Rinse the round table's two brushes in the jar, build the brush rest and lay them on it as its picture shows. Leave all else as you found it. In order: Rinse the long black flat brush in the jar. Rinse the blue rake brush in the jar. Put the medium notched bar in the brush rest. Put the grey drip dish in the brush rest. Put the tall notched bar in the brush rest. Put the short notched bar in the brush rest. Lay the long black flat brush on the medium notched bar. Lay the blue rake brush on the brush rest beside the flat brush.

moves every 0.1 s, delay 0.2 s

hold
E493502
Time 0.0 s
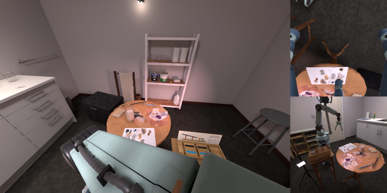C533 R467620280500600500414500552142t500418647i571541647m429541647e529523231 E530534

E480506
E470508
E474507
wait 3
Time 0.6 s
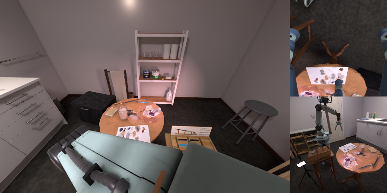C534 R462620277500600500410500543142t500418647i571541647m429541647e529522234 E525535

hold
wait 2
R520500512500507500500t500503500i497498500m503498500
R540500525500514500500t500512500i490494500m510494500
R547499529500516500500i490494500m510494500
R547500528500516500500t500510499i491495499m509495499
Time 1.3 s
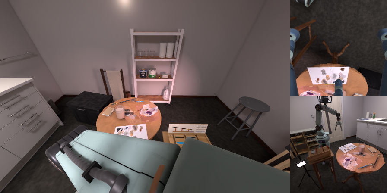C535 R465620278500600500411500545142t500419647i570540647m430540647e531522235 E523535

R546500528500516499500t500507499i491495499m509495499
R547500528501516499500t500506500i490495500m510495500
R547500529501517499500t500505500i489494500m511494500
R547500529500517499500t500506500i489494500m511494500
R546500528500516499500t500507500i490494500m510494500
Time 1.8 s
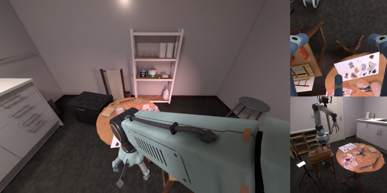C535 R490620293499600499429500570111t500435646i554531646m446531646e541520234 E523535

R546500528501516499500t500508500i490494500m510494500
R545499528501516499500t500509500i490494500m510494500
R546500528500516499500t500509500i490494500m510494500
R546500529500516499500t500509500i490494500m510494500
R546501529501516499500t500511500i490494500m510494500
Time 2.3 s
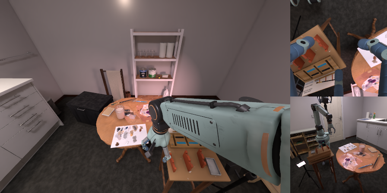C535 R516620309499600500454500589081t500445646i539523647m461523647e546521236 E523535

R546501528501516499500t500512500i490494500m510494500
R546500528500516499500t500512500i490494500m510494500
R546500528500516499500t500512500i496497500m504497500
R542501526501515499500t500512500i496498500m504498500
R526501516501510499500t500506500i499499500m501499500
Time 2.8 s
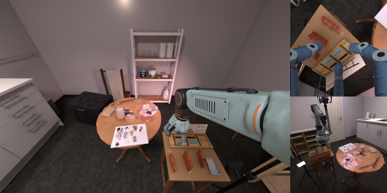C535 R542620324499600499483500599048t500462647i525514647m475514647e550525245 E523535

R509500506t500505498i489494496m511494496
Rt500504500i499499500m501499500
Rt500507498i492495497m508495497
Rt500502501i504502502m496502502
hold
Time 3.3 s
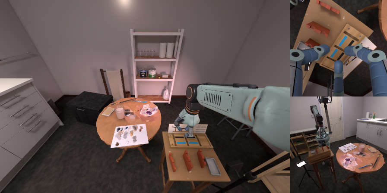C535 R554620331500600500499500600027t500474645i517510645m483510645e552528250 E523535

E493502
E473508
Ri501501500m499501500 E443517
E410526
E382534
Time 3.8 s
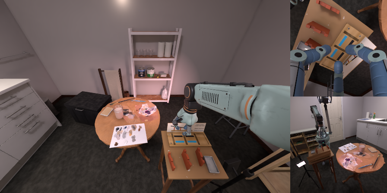C535 R550620333500600500495500600031t500476646i520511647m480511647e551528252 E522536

E363539
E354541
E358540
E373536
E399529
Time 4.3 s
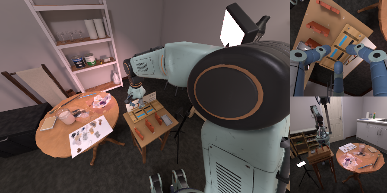C546 R479616345500600500437500578032t500476646i521512647m479512647e528524280 E486546

E432520
hold
hold
hold
hold
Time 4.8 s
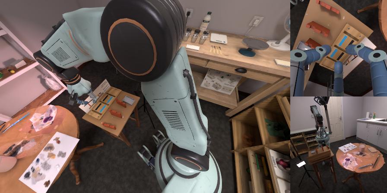C554 R424613321500600500407500537032t500476646i521512647m479512647e499521289 E456555

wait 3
B500501501
B500503502
B500507505
B499511507
B499515510
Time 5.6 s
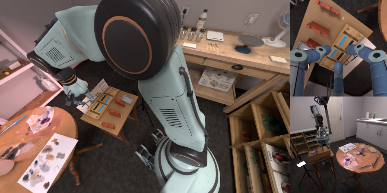C554 R423613320500600500406500535032t500476646i521512647m479512647e498521289 E455555

R500500499 B499518512
B499521515
B499524516
B499527518
B498530520
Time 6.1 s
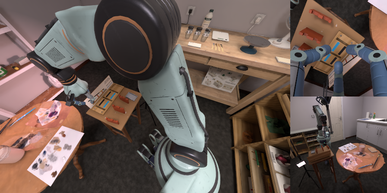C554 R423613320500600500406500535032t500476646i521512647m479512647e498521289 E455555

B498532522
B498533523
B498535524
B498536524
B498537525
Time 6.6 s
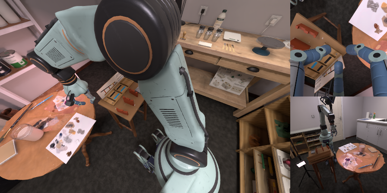C554 R423613320500600500406500535032t500476646i521512647m479512647e498521289 E455555

B498538526
B498538525
B498538525
B498537525
B497536525
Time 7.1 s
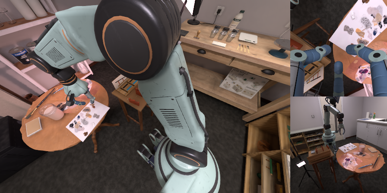C554 R423613320500600500406500535032t500476646i521512647m479512647e498521289 E455555

B497535524
B498533523
B499531521
B499529519
B499526518
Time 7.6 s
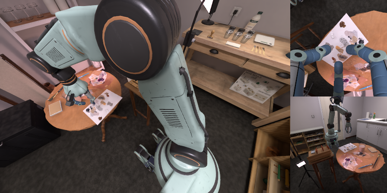C554 R423613320500600500406500535032t500476646i521512647m479512647e498521289 E455555

B499523516
B499520514
B499517512
B499514509
B499510506
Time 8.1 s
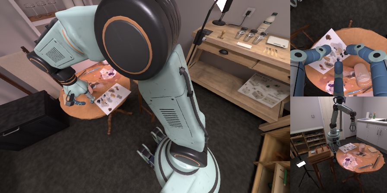C554 R423613320500600500406500535032t500476646i521512647m479512647e498521289 E455555

B500506504
hold
B505500501
B514500500
B526500500
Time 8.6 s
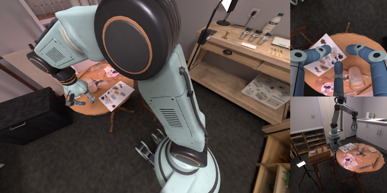C554 R423613320500600500406500535032t500476646i521512647m479512647e498521289 E455555

B536500500
B545500500
B553501500
B560501501
B563500501
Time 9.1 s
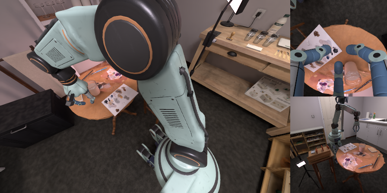C554 R423613320500600500406500535032t500476646i521512647m479512647e498521289 E455555

B565500500
B565500500
B563500500
B560500500
B555500500
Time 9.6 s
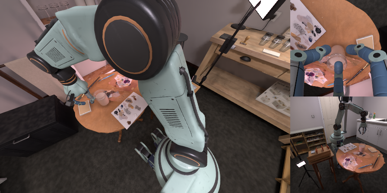C554 R423613320500600500406500535032t500476646i521512647m479512647e498521289 E455555

B549500500
B539500500
B530500501
R502499498500500500500 B520500501
R501499499 B509500500
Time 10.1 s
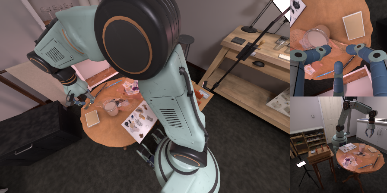C555 R423613320500600500406500535032t500476646i521512647m479512647e499521288 E455555

hold
hold
hold
hold
hold
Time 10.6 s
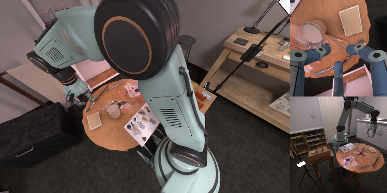C554 R423613320500600500406500535032t500476646i521512647m479512647e497521289 E455555

hold
R491517519
R482534538500501500500
R479541546
R480540545
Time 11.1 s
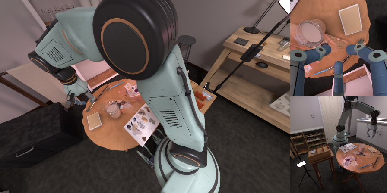C554 R421615323500600500406500535032t500476646i521512647m479512647e495523291 E455555

R480540544501501501500
R480540543
R482541540
R484540534500501500500
R491525520
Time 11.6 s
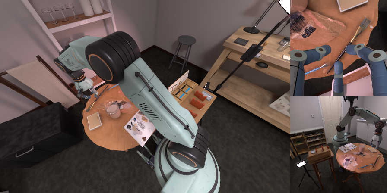C554 R410637348500600500407500537032t500476646i521512647m479512647e479543306 E455555

R497509507
hold
R500499500501500501500
hold
hold
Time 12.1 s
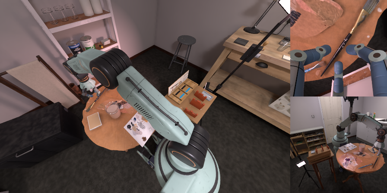C554 R406648357500600499407501537032t500476646i521512647m479512647e473555312 E455555

R497514511
R495527522500501500500
R495532524
R496528520
R499521511
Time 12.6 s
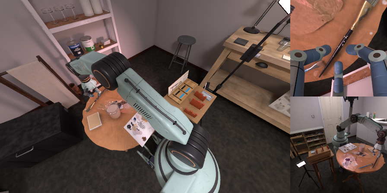C554 R405654362500600500408500538032t500476646i521512647m479512647e471561315 E455555

R500516504
R501513500
R501512499
hold
R501506500
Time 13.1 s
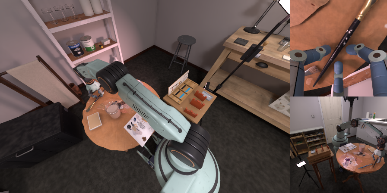C554 R404665367500600500408500538032t500476646i521512647m479512647e469571319 E455555

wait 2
R501504500
R501502499t500504500i496498500m504498500
hold
Rt500504500
Rt500504500i497498500m504497500
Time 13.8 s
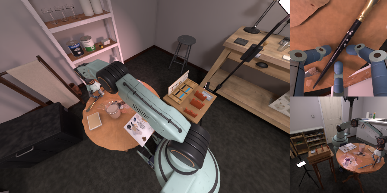C554 R404665367499600500408499538031t500477646i521512646m479512646e469571319 E455555

Rt500504500i497498500m504498500
Rt500504500i497498500m504498500
R500502500t500504500i497498500m504498500
Rt500504500i497498500m504498500
Rt500504500i497498500m504497500
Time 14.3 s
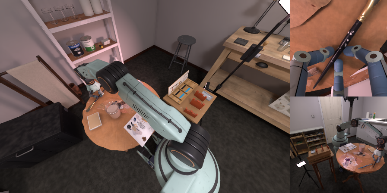C554 R404665367500600500408500538019t500483646i516509646m485509646e469571319 E455555

Rt500499500i501500500m504497500
Rt500499500m504497500
Rm504497500
Rt500502499i498499499m502499499
Rt500506498i493496497m504497497
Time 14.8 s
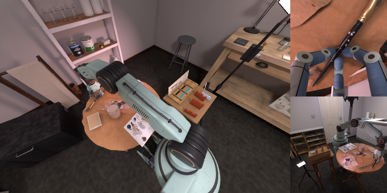C554 R404665367500600500408500538013t500484646i514508646m489506647e469571319 E455555

Rt500508497i491495496m506496496
Rt500506497i493496497
Ri497497499
Rt500505498i500497500m503495498
Rt500506498
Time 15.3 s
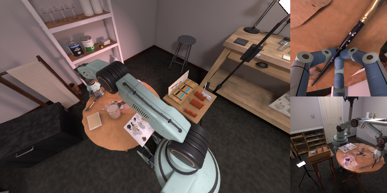C554 R405666367500600500408500538006t500486646i508507644m493505645e469571319 E455555

R500499500t500507497i498495498m504494496
R502487499502500499500t500509496i496494497m506492495
R505472498505500498500i493495495m508494494
R514456495511500495500i492495495m508494495
R522447491518500492500
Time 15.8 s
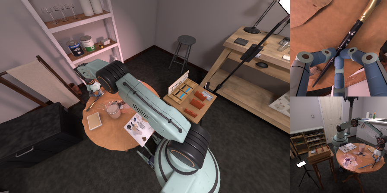C554 R405664367500600501408500538005t500487646i509506645m494505645e469569318 E455555

R525444487521500491500
R525444484522500491500
R524444482523501491500
R523446479522501490500
R523447476523501490500
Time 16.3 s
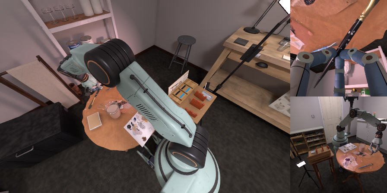C554 R417636363513594533407499538004t500487646i508507644m495506644e478542304 E455555

R523447473524501490500
R523450470525500489500
R524455467525500489500
R525466464525501490500
R527478462525501490500
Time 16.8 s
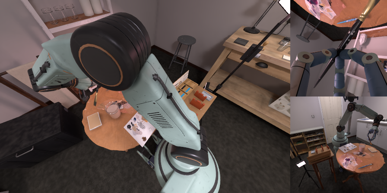C554 R430607350528567568407500538004t500487646i508507644m495506644e487527288 E455555

R529488460525501489500
R527494462524501490500
R517497477515501494500
R506499492506501497500
hold
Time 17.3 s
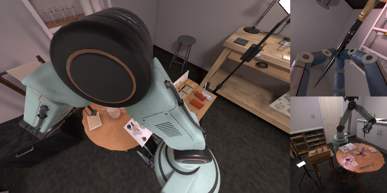C554 R445594330536524590407500537004t500487646i508507644m495506644e488524278 E455555

hold
R500500500500501500500
hold
R500510500
R500527499
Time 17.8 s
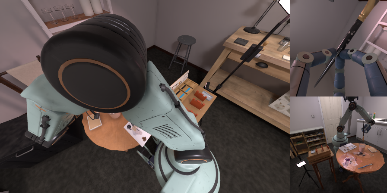C554 R446594328538519591408500538004t500487646i508507644m495506644e487525277 E455555

R500538499
R500541499
R500542498
R500542498
R500531501499500500500
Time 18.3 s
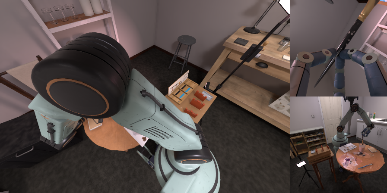C554 R446608328538518591408500539004t500487646i508507644m495506644e478531277 E455555

R500514507
R503503506
R508500498
R507499491
R502499488
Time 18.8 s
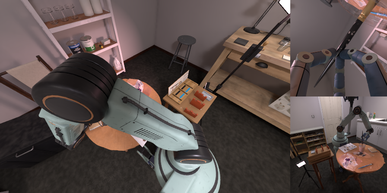C554 R447621329538519590408500539004t500487646i508507644m495506645e471538278 E455555

R494500491
R488500497
R488500504
R492500510
R498500511
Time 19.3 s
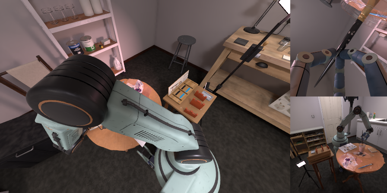C554 R446621325538519590408500539004t500487646i508507644m495506645e471538276 E455555

R506500509
R512500503
R513500496
R508500491
R501500489
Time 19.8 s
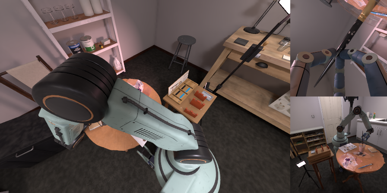C554 R447621329538519590408500539004t500487646i508507644m495506645e471538278 E455555

R494500491
R488499496
R488500503
R492500510
R498500512
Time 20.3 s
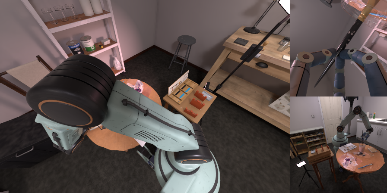C554 R446621325538519590408500539004t500487646i508507644m495506645e471538276 E455555

R506500509
R512500503
R513500496
R508500491
R501500488
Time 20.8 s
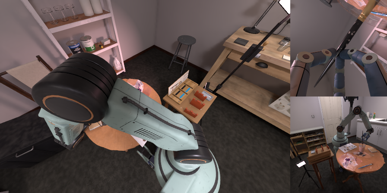C554 R447621329538519590408500539004t500487646i508507644m495506645e471538278 E455555

R494500491
R488500497
R488500504
R492500510
R499500511
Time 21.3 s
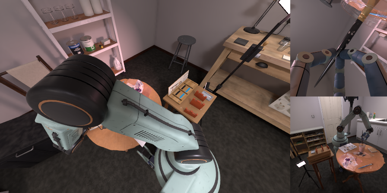C554 R446621325538519590408500539004t500487646i508507644m495506645e471538276 E455555

R506500509
R511500503
R513500496
R508500491
R501500488
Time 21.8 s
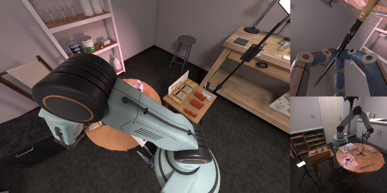C554 R447621329538519590408500539004t500487646i508507644m495506645e471538278 E455555

R494500491
R488500497
R488500504
R491500510
R499491509
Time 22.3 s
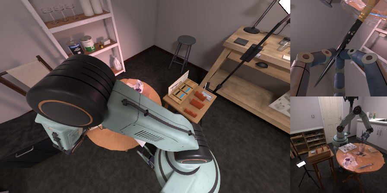C554 R446621325538519590408500539004t500487646i508507644m495506645e471538276 E455555

R507476501
R509465497
R505459499
R501458501
R501458502
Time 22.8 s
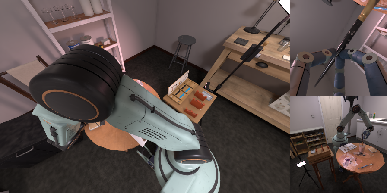C554 R446612328538519591408500539004t500487646i508507644m495506645e476533277 E455555

R501467502
R500485501
R499497500
hold
hold
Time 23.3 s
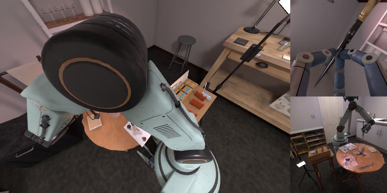C554 R447594328538520590408500539004t500487646i508507644m495506645e487524277 E455555

R488502517490500504500
R476504534480500508500
R473508539477500510500
R473514538477500510500
R473526536476499510500
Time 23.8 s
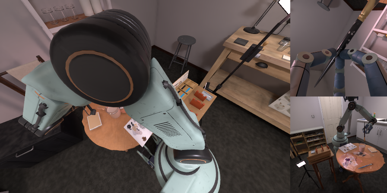C554 R442596335537535586408500539004t500487646i508507644m495506644e489524280 E455555

R473537535475499510500
R474544532476499510500
R475548529477499510500
R475549525478499510500
R475552524478499510500
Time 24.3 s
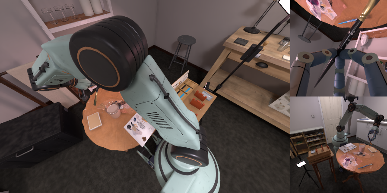C554 R427613354527574561408501540004t500487646i508507644m495506644e484530291 E455555

R475553521478499510500
R474554519478499510500
R473553515479499509500
R474553513480500509500
R479546509484500508500
